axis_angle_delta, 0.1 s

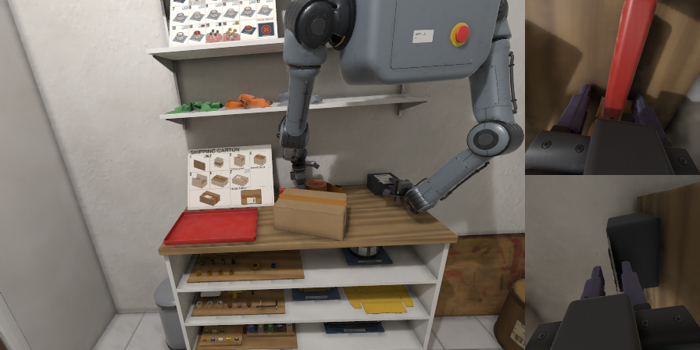R 316 -277 75, 97 -24 0, 0 0 -100, 28. L 492 109 18, -1 -4 -100, 97 -24 0, 60. Base. Camera -607 518 545, 92 -18 -34, -22 -97 -7

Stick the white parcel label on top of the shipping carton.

right position: 0.0 0.0 0.0; rotation: 0.91 -0.42 -0.05 0.4; gripper: 0.0
base: 0.0 0.0 0.0
